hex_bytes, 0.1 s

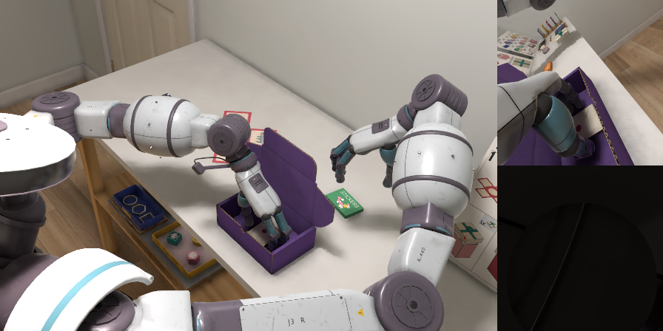R 266 851 970, 0 100 6, -98 -1 22, 84, tips 21 6 154, 30 110 155, 6 110 154. L 35 1003 948, 6 100 6, -67 0 74, 70, tips 22 -13 154, 30 -103 154, 6 -103 155. Base. Camera 1034, 0 64 76, 100 0 0

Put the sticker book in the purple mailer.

76C82490A7D57F36A44A38008008008008008008008008007FC8037068008008005B5800800800800800800800800800800800800
